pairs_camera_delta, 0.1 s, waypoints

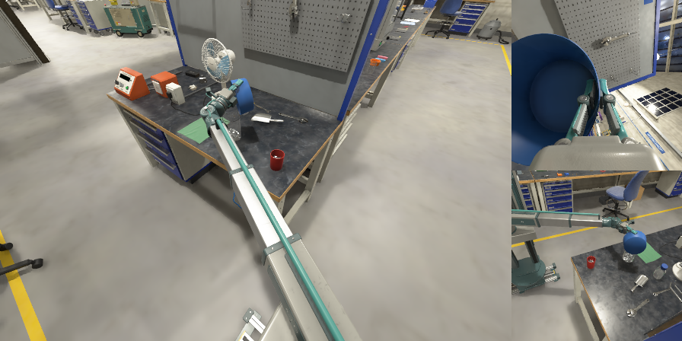R -75 -409 899, 52 -78 35, 3 -40 -92, 5. Camera 715, 0 -67 -74

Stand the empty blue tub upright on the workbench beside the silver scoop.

position x=+64 y=+1 z=+6 rotation rx=-3.2 ry=-10.8 rz=+11.7 grip=-5
